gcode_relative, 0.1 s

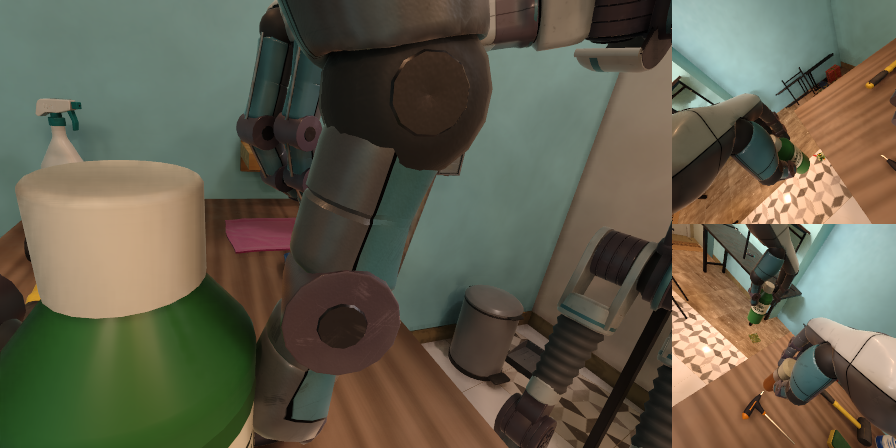R 664 -151 294, 1 1 -100, 99 12 1, 21, tips 22 35 153, 30 80 155, 5 73 154. L 816 -12 298, 0 -1 -100, -93 38 0, 34, tips 22 -27 153, 30 -82 154, 6 -81 154. Base. Camera 821 51 356, -60 -72 -35, -79 61 11

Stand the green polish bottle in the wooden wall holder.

T1 G91 G1 X0.0 Y0.0 Z0.0 A0.0 B0.0 C0.0 S5.8
T2 G91 G1 X0.2 Y0.2 Z0.3 A0.0 B0.0 C0.0 S19.7
M100 (base) 0.9 0.1 -0.4
